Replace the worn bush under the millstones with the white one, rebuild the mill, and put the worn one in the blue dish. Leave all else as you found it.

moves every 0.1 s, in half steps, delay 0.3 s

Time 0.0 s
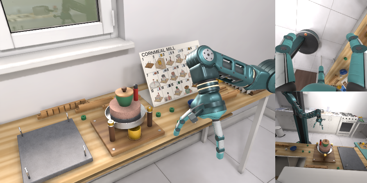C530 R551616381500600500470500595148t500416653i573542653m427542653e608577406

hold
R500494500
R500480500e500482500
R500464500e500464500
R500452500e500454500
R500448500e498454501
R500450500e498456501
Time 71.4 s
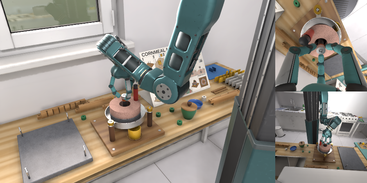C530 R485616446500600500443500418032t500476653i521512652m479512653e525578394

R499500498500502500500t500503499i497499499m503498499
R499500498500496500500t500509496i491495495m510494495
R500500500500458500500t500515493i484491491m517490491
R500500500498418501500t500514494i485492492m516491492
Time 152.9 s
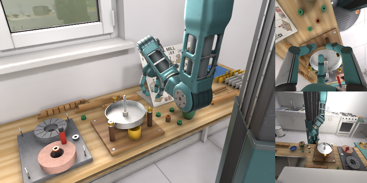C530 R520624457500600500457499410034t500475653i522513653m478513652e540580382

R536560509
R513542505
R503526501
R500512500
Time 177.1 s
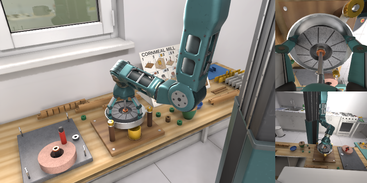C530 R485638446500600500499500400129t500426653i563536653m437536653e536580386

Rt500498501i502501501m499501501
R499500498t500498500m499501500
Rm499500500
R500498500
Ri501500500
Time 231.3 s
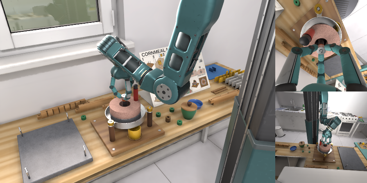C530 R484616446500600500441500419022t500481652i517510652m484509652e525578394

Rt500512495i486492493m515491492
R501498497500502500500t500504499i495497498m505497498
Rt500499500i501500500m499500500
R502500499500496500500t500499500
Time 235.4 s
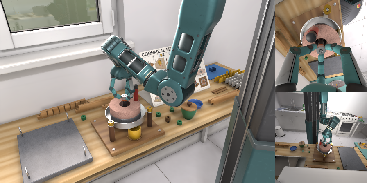C530 R484617446500600499476499403029t500476653i519511652m481511652e528579391

R498498501503438501500
hold
hold
hold
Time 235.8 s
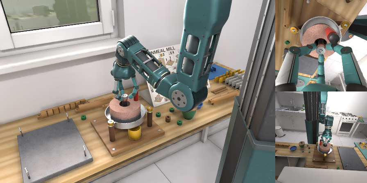C530 R485617446501600500547499412032t500476653i521512652m479512652e536580386

R500500500498500501500t500505500i496498500m504498500
R501500502498498501500
Rt500505500i496498500
R500502500500498500500t500501500i496497500m504498500
R499500498500496500500t500501500i499500500m501500500
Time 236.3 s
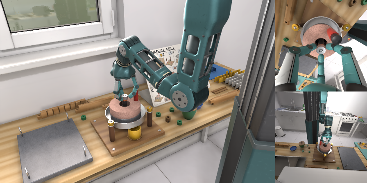C530 R485616446500600500551500414029t500478653i520511652m480511652e537580386

R499500498500504500500t500507497i492495496m507496497
R500502500500542500500t500514494i484491491m514492492
R500502500500584500500t500518491i479488487m520489488
R499500498500604500500
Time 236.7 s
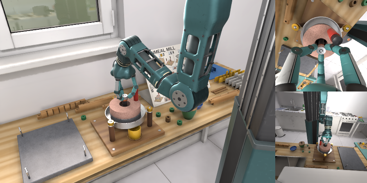C530 R485616446500600500553500415025t500479653i518510653m482510653e537580386

R499500498500606500500i481489489
R500498500499606498500
R500498500499600498500
R500498500499562498500
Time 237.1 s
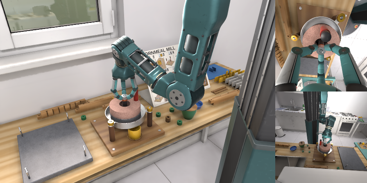C530 R485617446500600500504500400021t500481652i516509652m484509651e533580388

R500498500500522500500
hold
hold
Rt500512494i486491492m514492492
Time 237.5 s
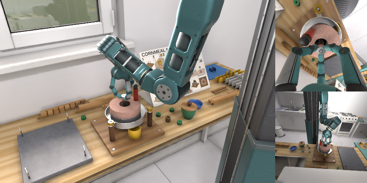C530 R485617446500600500442500418021t500481652i516509652m484509651e525578394

R499498498500502500500t500504498i495497498m505497498
Rt500499500i501500500m499500500
R500498500500494500500t500499500m499501500
R500500500500458500500t500499500i501501500m498501500
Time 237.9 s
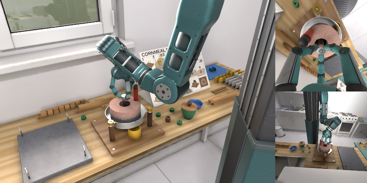C530 R485617446500600500441500419021t500481652i516509652m484509652e525578394

R500500500500418500500t500498500i502501500m498501500
R501500497500398500500t500498500m498501500
R502500499500394500500t500498499i502501499
R500500500500396500500
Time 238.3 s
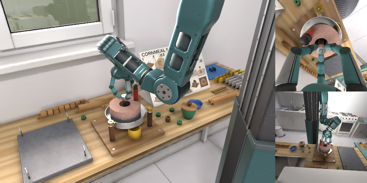C530 R484617446500600500451500413026t500479653i519511652m482510652e526579393

R500500500501404502500t500499500
R501500502501438502500i501500500m499500500
R501500502i501500501
Rm499501500
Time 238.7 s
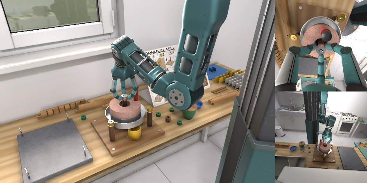C530 R485617446501600499526499403030t500476652i520512652m480512652e535580387

R500500500501500502500
hold
hold
hold
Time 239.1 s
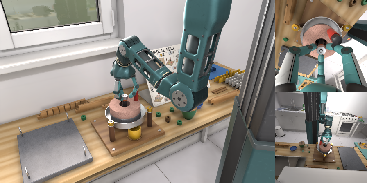C530 R484617446500600500551500414032t500476652i521512652m479512652e537580386

hold
hold
R500502500
hold
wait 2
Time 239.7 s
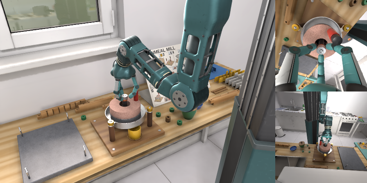C530 R484617446500600500551500414033t500476652i522512653m479512652e537580386

Rt500505500i496497500m503498500
R500500500500498500500
Rt500505500i495497500
R502500499500498500500t500501500i495497500m503498501
Ri500500499m504498501
R499500498500504500500t500504499i496497498m503498499
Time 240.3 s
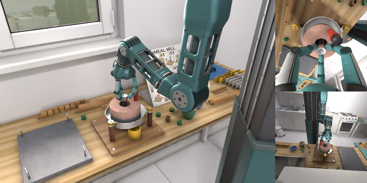C530 R485617446500600500552500414027t500479653i519511653m481511652e537580386

R499500498499542498500t500511496i488493494m511494494
R500500500499584498500t500514494i484491492m513492491
R500500500500602500500t500514493i485491492m513492492
R500500500500606500500t500515493i484490491m515491491
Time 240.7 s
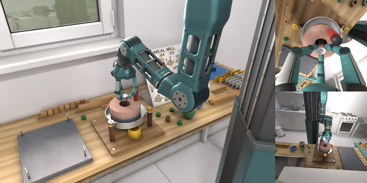C530 R485617446500600500551500414025t500479653i518510653m482510653e537580386

R500498500500608500500t500516492i482489490m517490490
R500498500500600500500t500517492i481489489m518489489
R500498500500562500500m518489489
Rm518489489
